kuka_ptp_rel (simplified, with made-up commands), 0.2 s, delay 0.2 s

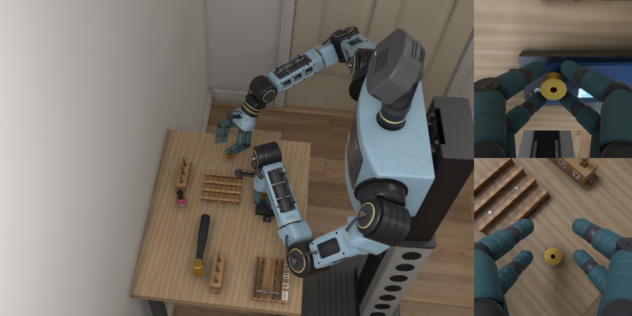R joints 2 60 -27 116 58 -44 82, 462 -216 79, 48 43 -77, 67 -75 0, 36, tips 19 -26 131, 19 26 131, -19 30 131, -19 -30 131. L joints 28 3 -63 97 27 -107 155, 336 -49 54, 0 0 -100, -6 -100 0, 13, tips 19 15 131, 19 -14 131, -19 -15 131, -19 15 131. Torso joints 780. Base. Camera 357 877 1606, 4 -56 -82, -100 -7 0

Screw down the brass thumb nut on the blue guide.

L: PTP_REL {A1 0.01, A2 0.05, A3 0.02, A4 0.11, A5 0.03, A6 -0.06, A7 0.01}
L: GRIP(7.4)
L: SET_thumb({thumb_x 0.0, thumb_y -3.9, thumb_z 0.0})
L: SET_index({index_x 0.0, index_y 4.7, index_z -0.2})
L: SET_middle({middle_x 0.0, middle_y 4.8, middle_z 0.0})
L: SET_ring({ring_x 0.0, ring_y -3.9, ring_z 0.1})
